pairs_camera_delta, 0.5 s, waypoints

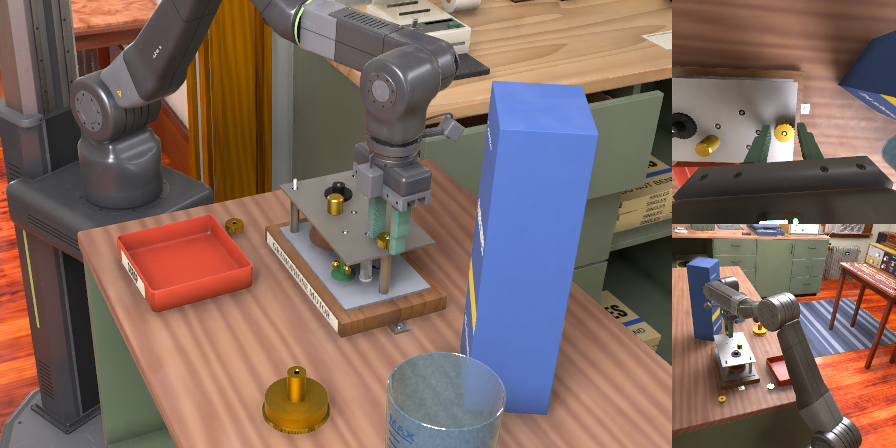R 68 17 1370, -4 85 53, 54 46 -71, 37. Base. Camera 850, 3 -85 -52

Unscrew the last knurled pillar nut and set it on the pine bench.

position x=+0 y=+0 z=+0 rotation rx=-0.5 ry=+8.5 rz=+4.8 grip=-37 | base forward=+0 left=+0 turn_left=+0.0
